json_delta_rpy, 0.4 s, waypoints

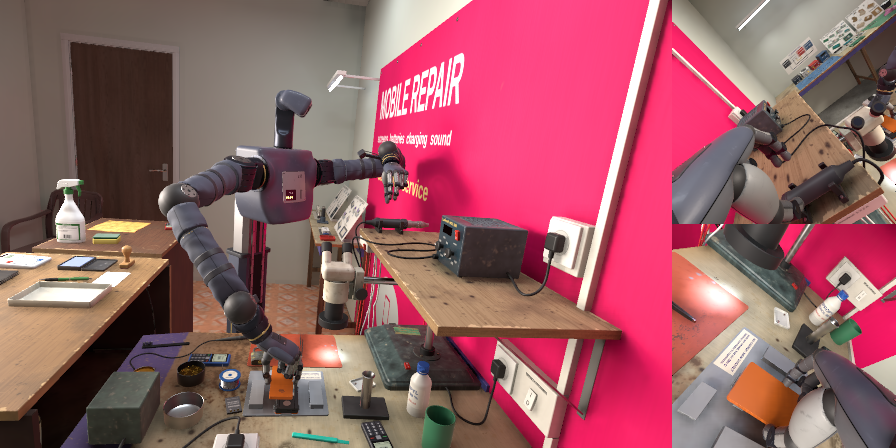R 509 -430 51, 1 0 -100, 74 67 1, 33, tips 15 13 124, 15 77 125, 6 44 63, -10 42 57, -22 42 52. L 490 60 469, 22 -25 -94, -63 70 -34, 46, tips 15 -16 124, 24 -77 126, 6 -77 125, -10 -40 66, -21 -39 59. Base. Camera 1062 -1046 630, -56 80 -21, 80 59 9

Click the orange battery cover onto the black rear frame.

{"right": {"position": {"x": 11.9, "y": 8.3, "z": -12.4}, "rotation": {"roll": 0.0, "pitch": 0.1, "yaw": 0.8}, "grip": 0.18, "thumb": {"thumb_x": 0.9, "thumb_y": 15.3, "thumb_z": -2.0}, "index": {"index_x": 1.9, "index_y": -15.9, "index_z": -3.0}, "middle": {"middle_x": 0.0, "middle_y": 0.0, "middle_z": -0.1}, "ring": {"ring_x": -0.2, "ring_y": 0.2, "ring_z": -0.1}, "little": {"little_x": 0.4, "little_y": 0.0, "little_z": -0.2}}, "left": {"position": {"x": -0.2, "y": -0.4, "z": 0.1}, "thumb": {"thumb_x": -0.3, "thumb_y": 0.3, "thumb_z": 0.0}, "index": {"index_x": 0.7, "index_y": 0.3, "index_z": 0.0}, "middle": {"middle_x": 0.0, "middle_y": 0.1, "middle_z": 0.0}, "ring": {"ring_x": -0.1, "ring_y": 0.3, "ring_z": -0.5}, "little": {"little_x": -0.3, "little_y": 0.0, "little_z": -0.7}}}
